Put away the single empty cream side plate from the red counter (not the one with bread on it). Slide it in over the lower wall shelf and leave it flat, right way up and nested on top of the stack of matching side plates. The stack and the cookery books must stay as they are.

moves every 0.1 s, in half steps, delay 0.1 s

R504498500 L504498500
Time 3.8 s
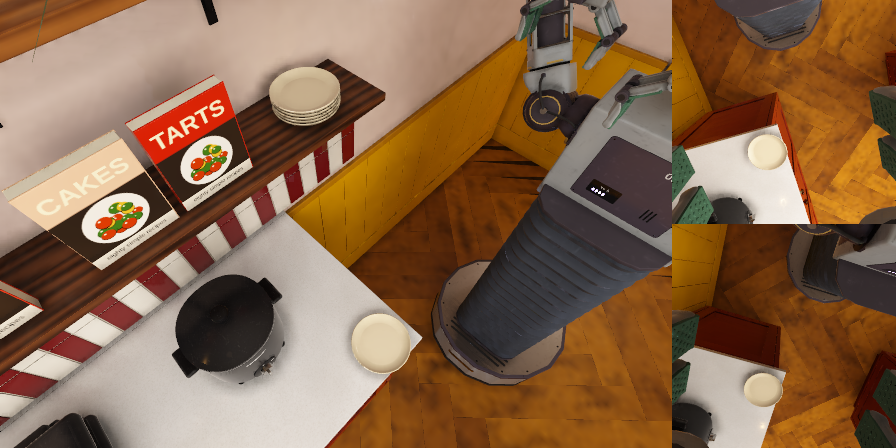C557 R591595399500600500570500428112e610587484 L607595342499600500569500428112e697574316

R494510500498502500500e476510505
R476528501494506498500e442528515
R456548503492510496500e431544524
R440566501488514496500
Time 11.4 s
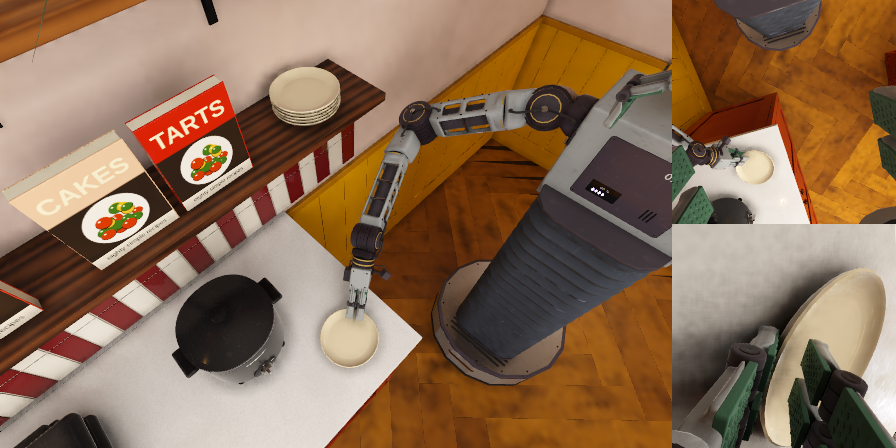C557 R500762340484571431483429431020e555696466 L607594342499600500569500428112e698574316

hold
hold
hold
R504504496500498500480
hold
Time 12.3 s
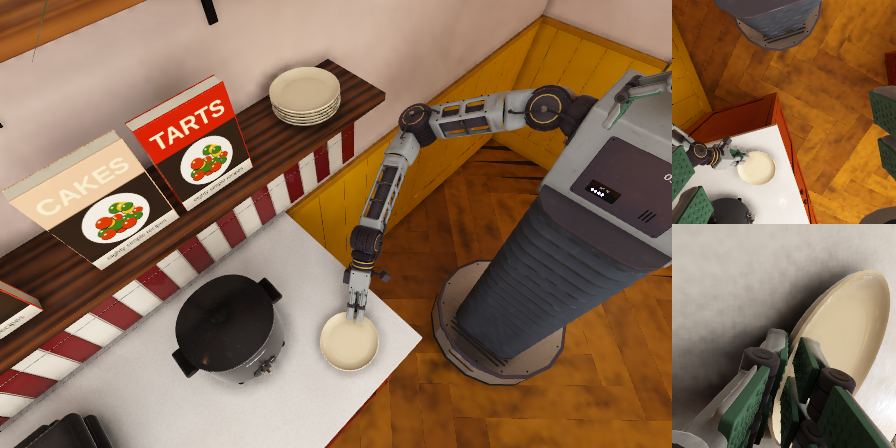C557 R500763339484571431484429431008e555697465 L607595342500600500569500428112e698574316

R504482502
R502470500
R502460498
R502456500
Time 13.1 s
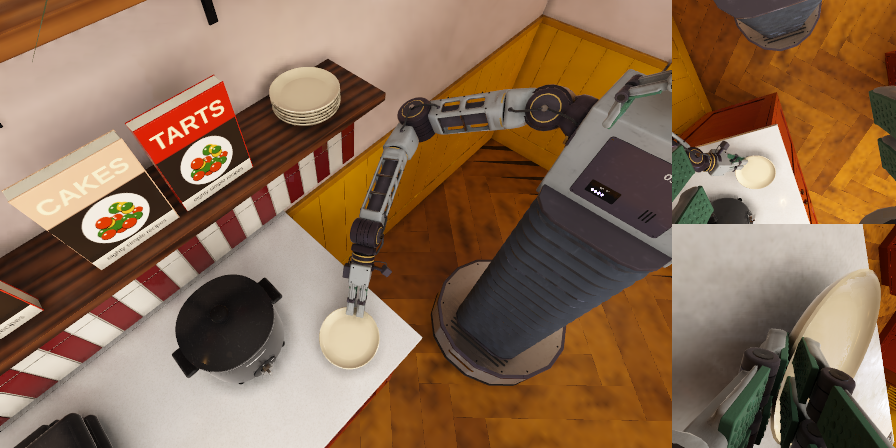C557 R501753339485572432484430430008e554693467 L607595342499600500569500428112e698574316

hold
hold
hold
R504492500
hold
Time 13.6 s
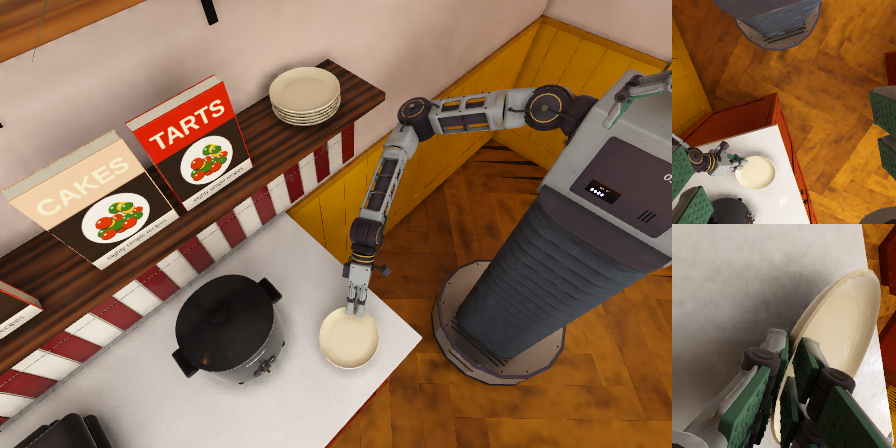C557 R500753339485571432484430431008e554693467 L607595342500600500569500428112e698574316

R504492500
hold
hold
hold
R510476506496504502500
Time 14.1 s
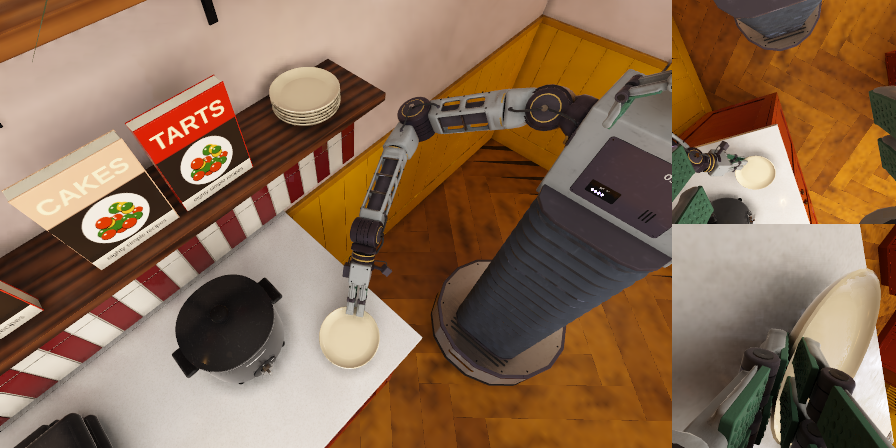C557 R501752339485571432484430431008e554693467 L607595342499600500569500428112e698574316

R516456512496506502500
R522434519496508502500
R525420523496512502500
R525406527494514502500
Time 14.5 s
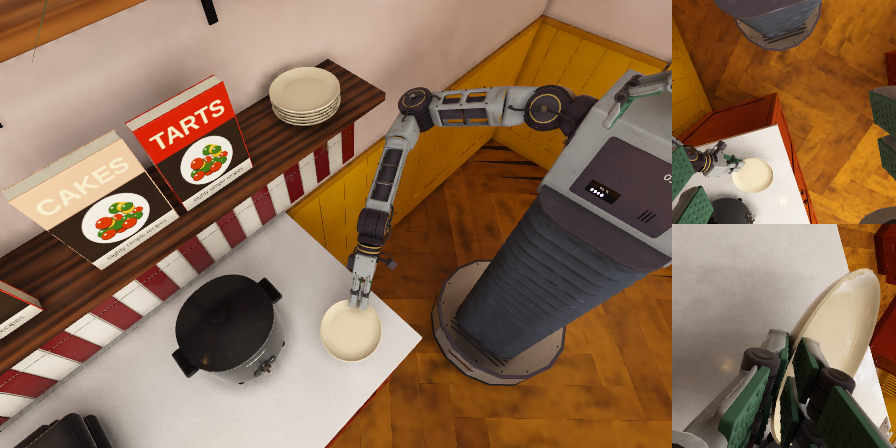C557 R503742342480570431481428433008e554688472 L607595342500600500569500428112e698574316

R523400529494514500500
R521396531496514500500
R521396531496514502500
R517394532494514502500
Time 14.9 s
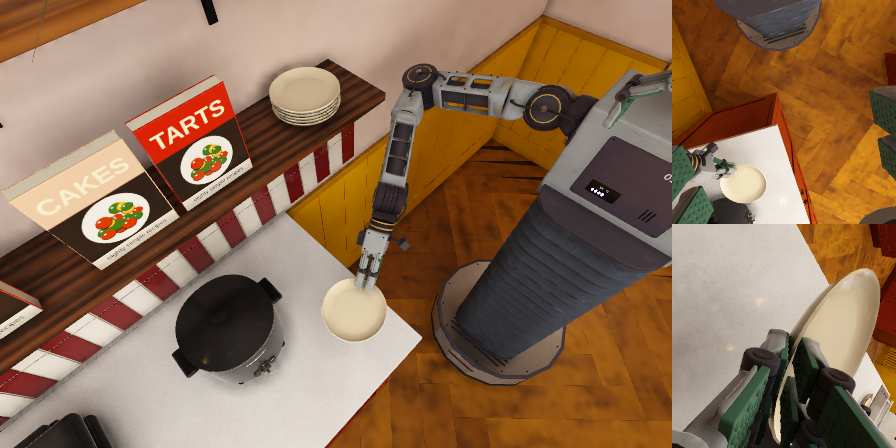C557 R508721349472568432474426438008e556675482 L607595342500600500569500428112e698574316

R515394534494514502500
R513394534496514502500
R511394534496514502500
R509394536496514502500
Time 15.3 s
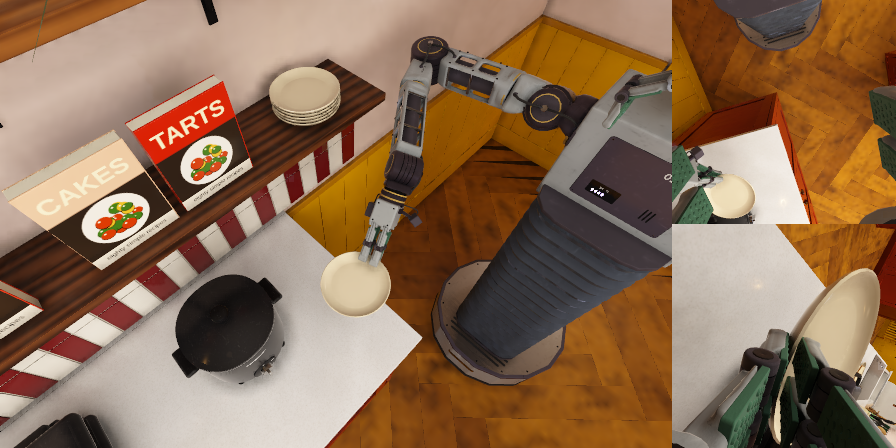C557 R511700356464565434468424443008e559659490 L607595342500600500569500428112e698574316

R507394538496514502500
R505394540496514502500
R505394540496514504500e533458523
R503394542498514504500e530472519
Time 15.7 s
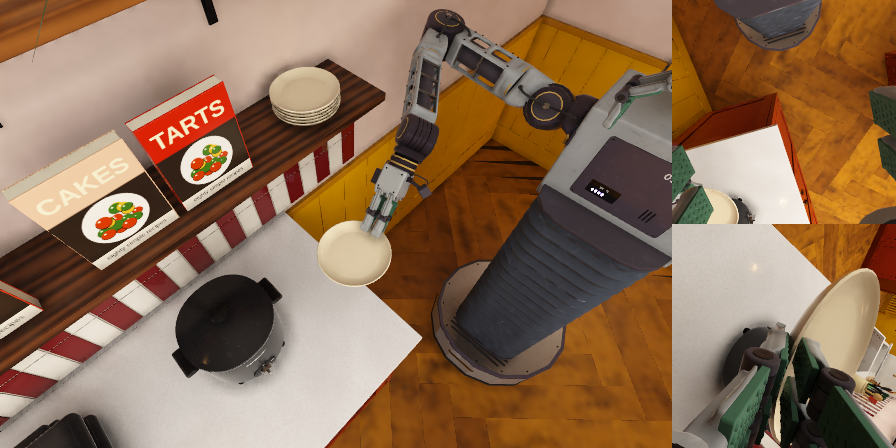C557 R512678364456564437463423448008e567644496 L607595342500600500569500428112e698574316

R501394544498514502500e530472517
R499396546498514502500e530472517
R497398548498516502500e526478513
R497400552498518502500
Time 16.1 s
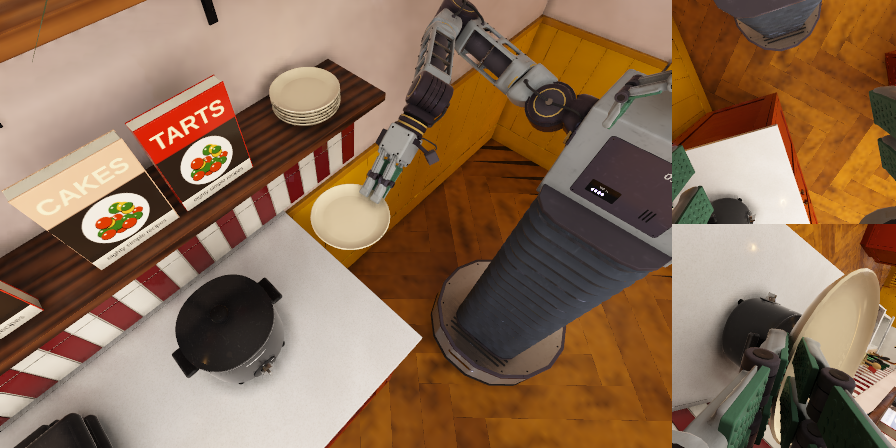C557 R512657374449563441458422453008e574637501 L607595342500600500569500428112e698574316

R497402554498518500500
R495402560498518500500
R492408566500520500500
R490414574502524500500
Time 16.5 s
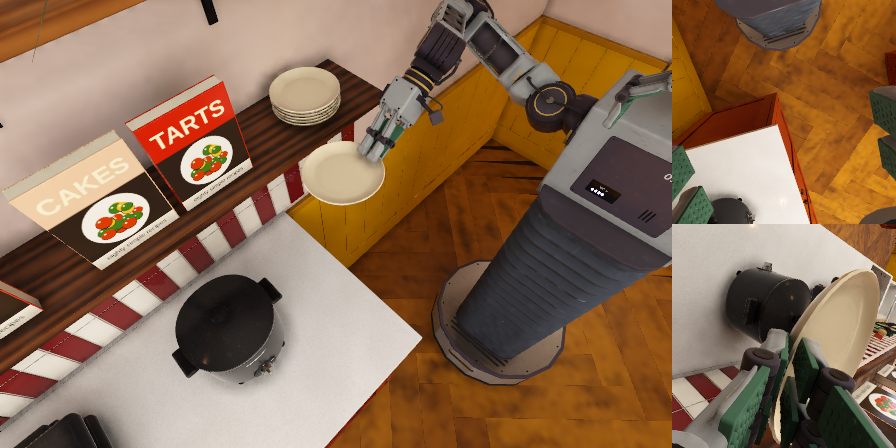C557 R511637386442563449452423459008e580633504 L607595342499600500569500428112e698574316

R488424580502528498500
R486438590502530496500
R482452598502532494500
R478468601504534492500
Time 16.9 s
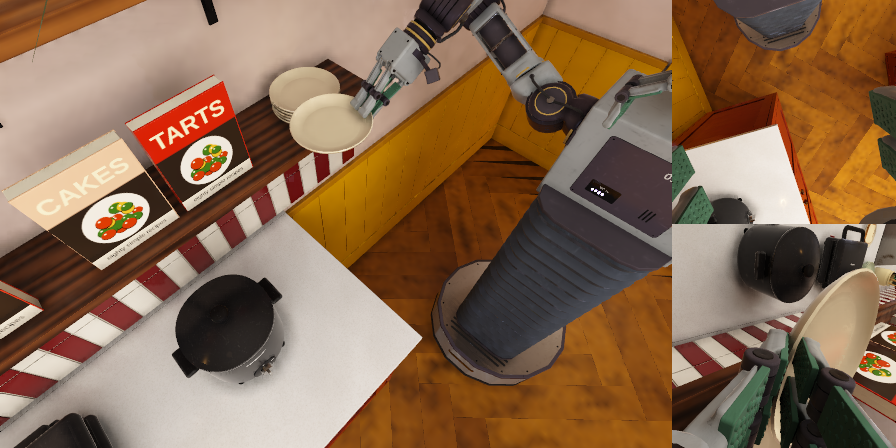C557 R507623404435566463442425468008e586628506 L607595342500600500569500428112e697574316

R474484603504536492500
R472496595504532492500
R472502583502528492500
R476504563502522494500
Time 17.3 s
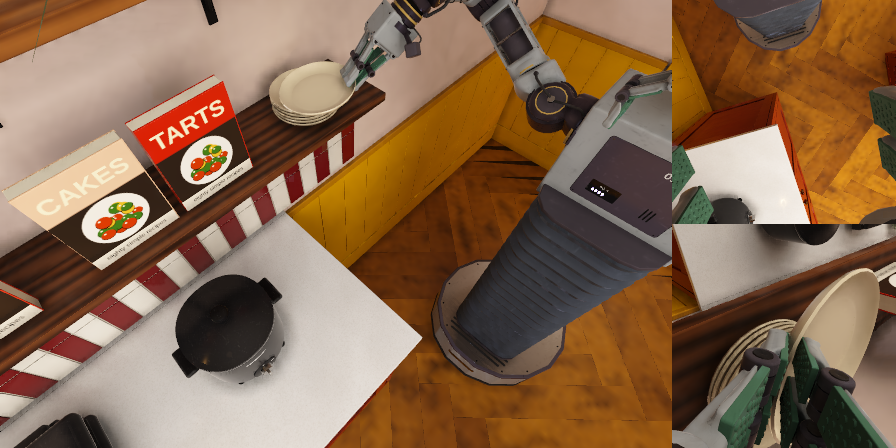C557 R501621425433572481430430482008e594623508 L607595342499600500569500428112e697574316

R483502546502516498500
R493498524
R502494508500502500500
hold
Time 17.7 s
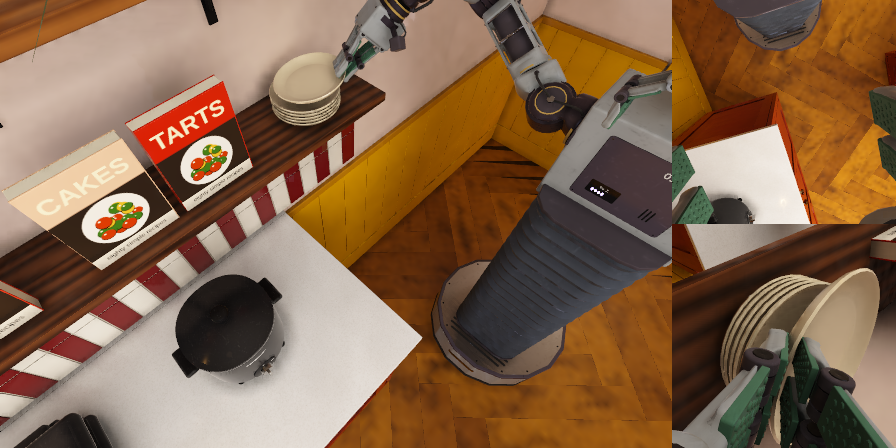C557 R497623433434574488427433488008e597622508 L607595342500600500569500428112e697574316

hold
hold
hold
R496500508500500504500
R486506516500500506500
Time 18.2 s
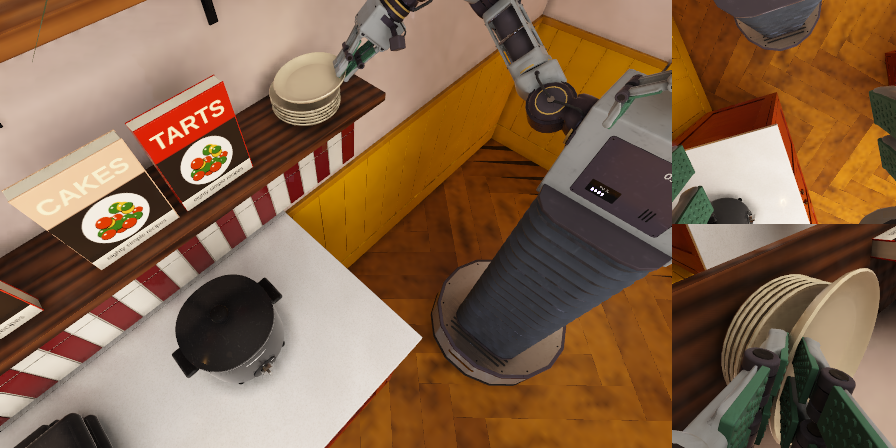C557 R497623433434574488427433488008e597622508 L607595342499600500569500428112e698574316

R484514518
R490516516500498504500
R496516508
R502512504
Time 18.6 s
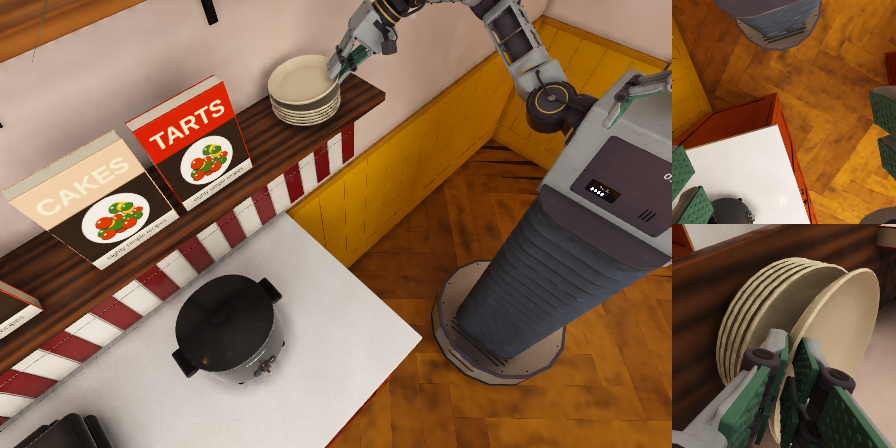C557 R493627437432572487429431488008e598624509 L607595342499600500569500428112e697574316

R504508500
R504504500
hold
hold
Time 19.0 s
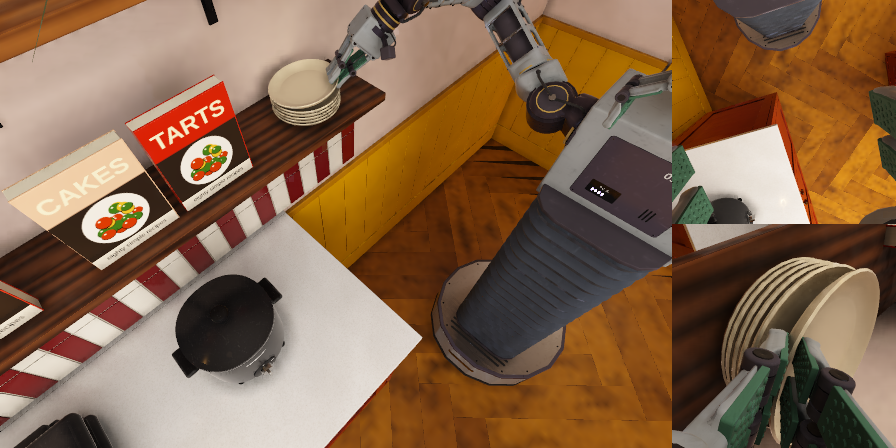C557 R493630437432572487429431487008e598625510 L607595342499600500569500428112e698574316

hold
R504496500500500500510
R504496500500500500508
hold
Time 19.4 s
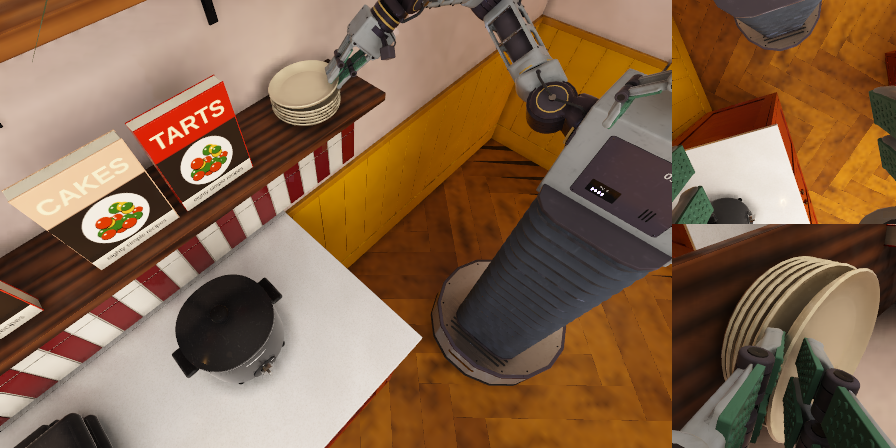C557 R493630437432573487428431488017e598625510 L607595342499600500569500428112e697574316

hold
R508494500500500502503
R512492500
R516492500
